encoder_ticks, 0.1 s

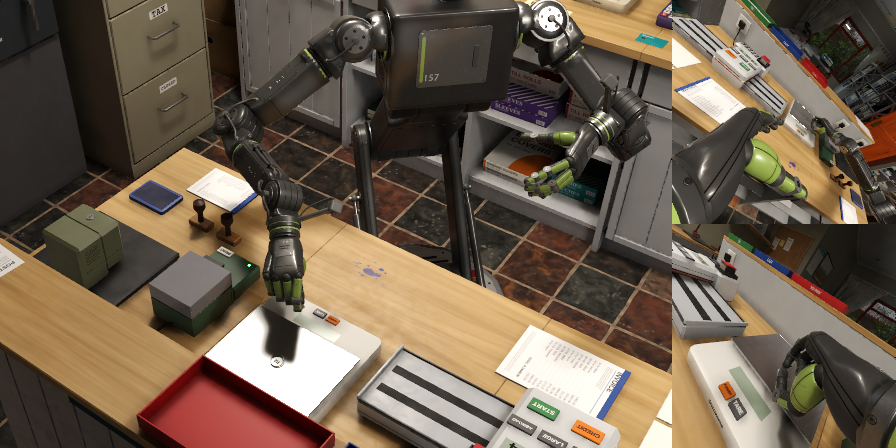R joints 24 58 -23 95 32 -40 41, 596 -415 87, 44 6 -90, 89 -19 42, 7, tips 18 31 107, 18 60 109, 6 45 63, -10 42 56, -22 42 51. L joints 40 32 -17 114 -97 71 -111, 456 55 283, -26 -92 -29, -96 21 21, 96, tips 15 12 123, 21 -106 124, 4 -106 125, -13 -107 122, -28 -104 102. Torso joints 385. Camera 1791 -547 1327, -75 13 -65, 16 99 0
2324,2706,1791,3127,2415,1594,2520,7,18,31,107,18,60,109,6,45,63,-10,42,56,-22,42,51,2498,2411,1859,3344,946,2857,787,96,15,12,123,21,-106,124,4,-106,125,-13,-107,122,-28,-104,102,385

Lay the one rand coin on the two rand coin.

2502,2638,1715,2965,2472,1485,2422,0,18,41,101,20,50,103,6,44,64,-10,42,57,-21,42,51,2498,2412,1859,3345,947,2857,787,96,15,12,123,21,-106,124,4,-106,125,-13,-107,122,-28,-104,102,385
